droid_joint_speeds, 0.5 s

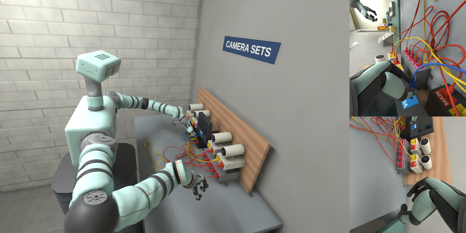R joints 78 108 -88 135 59 -43 33, 422 -361 193, 31 -37 -87, 77 64 0, 11, tips 14 22 91, 15 56 92, 5 36 62. L joints 54 49 -49 97 75 -47 -39, 581 109 134, 69 0 -72, 0 100 1, 6, tips 13 -26 104, 13 -52 105, 6 -38 52. Torso joints 297. Base. Camera 174 -728 779, 25 84 -48, 96 -26 5

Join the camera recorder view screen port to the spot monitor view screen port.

[0.00, 0.00, 0.00, 0.00, 0.00, 0.00, 0.00, 0.86, 0.000, 0.000, 0.000, 0.000, 0.000, 0.000, 0.000, 0.000, 0.000, 0.01, -0.01, 0.00, -0.03, 0.02, 0.01, -0.03, 1.00, 0.000, 0.000, 0.000, 0.000, 0.000, 0.000, 0.000, 0.000, 0.000, 0.000, 0.000, 0.000, 0.000]
